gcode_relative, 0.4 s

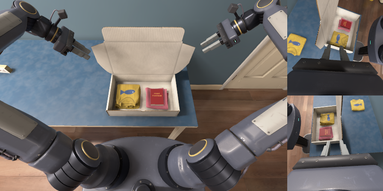R 534 -279 314, 0 68 -73, 100 -1 0, 30. L 497 252 308, 5 -63 -78, -98 -19 8, 29. Base. Head 0 60. Camera 39 0 738, 49 0 -87, 0 -100 0

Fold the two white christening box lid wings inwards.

T1 G91 G1 X16.1 Y2.7 Z-0.3 A0.8 B-0.3 C0.2 S29.5
T2 G91 G1 X35.6 Y18.9 Z3.0 A-2.9 B-3.1 C-6.0 S28.7
